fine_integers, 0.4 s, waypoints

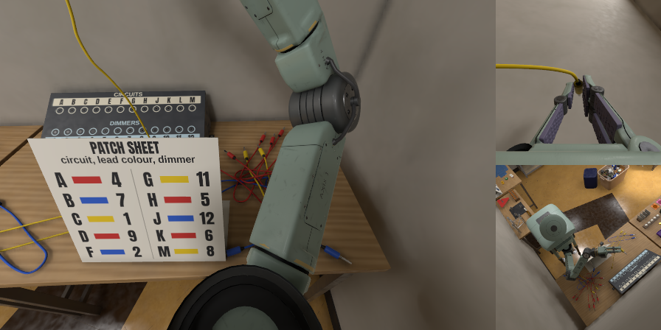R 705 257 1479, 63 74 21, -18 -13 98, 15. Base. Head -2 47. Camera 236 -3 1313, 68 -2 -73, -4 -100 0
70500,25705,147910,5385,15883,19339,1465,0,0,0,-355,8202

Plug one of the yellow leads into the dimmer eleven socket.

68681,14959,138609,1618,12848,17895,46,2,0,0,-355,8197
